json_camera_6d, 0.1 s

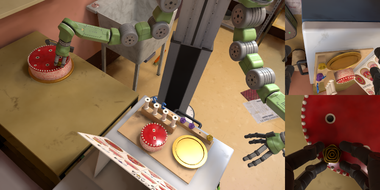R -470 -186 1249, -44 55 71, -8 -81 58, 23, tips 18 -20 147, 18 19 147, -18 19 147, -18 -18 146. L 479 247 996, -66 44 62, -40 49 -77, 126, tips 19 74 146, 18 -74 146, -18 -74 146, -18 74 146. Base. Camera 990, 10 -63 -77
{"right": {"position": [-0.470, -0.186, 1.249], "rotation": [-0.895, -0.198, -0.399, -0.081, -0.809, 0.583], "gripper": 0.023, "thumb": [0.018, -0.020, 0.147], "index": [0.018, 0.019, 0.147], "middle": [-0.018, 0.019, 0.147], "ring": [-0.018, -0.018, 0.146]}, "left": {"position": [0.479, 0.247, 0.996], "rotation": [0.637, 0.758, 0.144, -0.404, 0.486, -0.775], "gripper": 0.126, "thumb": [0.019, 0.074, 0.146], "index": [0.018, -0.074, 0.146], "middle": [-0.018, -0.074, 0.146], "ring": [-0.018, 0.074, 0.146]}, "base": [0.000, 0.000, 0.000]}

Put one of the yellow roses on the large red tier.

{"right": {"position": [-0.470, -0.187, 1.248], "rotation": [-0.896, -0.197, -0.398, -0.081, -0.809, 0.582], "gripper": 0.020, "thumb": [0.018, -0.019, 0.147], "index": [0.018, 0.019, 0.147], "middle": [-0.018, 0.018, 0.147], "ring": [-0.018, -0.025, 0.147]}, "left": {"position": [0.479, 0.248, 0.996], "rotation": [0.636, 0.758, 0.145, -0.404, 0.487, -0.775], "gripper": 0.126, "thumb": [0.019, 0.075, 0.146], "index": [0.018, -0.074, 0.146], "middle": [-0.018, -0.074, 0.146], "ring": [-0.018, 0.074, 0.146]}, "base": [0.000, 0.000, 0.000]}
